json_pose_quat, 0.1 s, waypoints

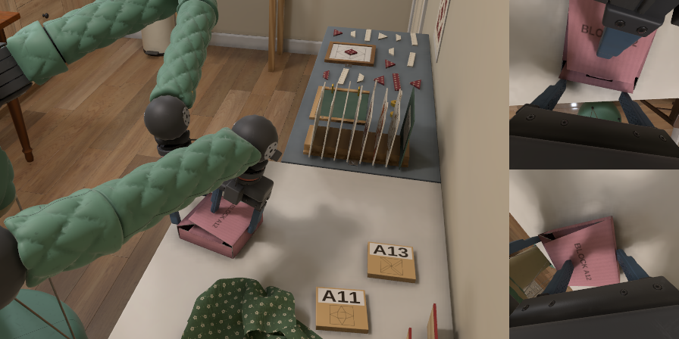R 742 148 46, -23 2 -97, 97 -11 -23, 80. L 634 159 38, 17 -2 -99, -11 -99 0, 98. Camera 1096 -619 765, -30 76 -58, 93 37 0
{"right": {"position": [0.742, 0.148, 0.046], "rotation": [0.082, -0.740, -0.663, 0.079], "gripper": 0.080}, "left": {"position": [0.634, 0.159, 0.038], "rotation": [0.004, 0.995, -0.054, 0.086], "gripper": 0.098}}

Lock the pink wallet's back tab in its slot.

{"right": {"position": [0.740, 0.148, 0.044], "rotation": [0.059, -0.742, -0.665, 0.056]}, "left": {"position": [0.635, 0.159, 0.037], "rotation": [0.006, 0.994, -0.054, 0.092]}}
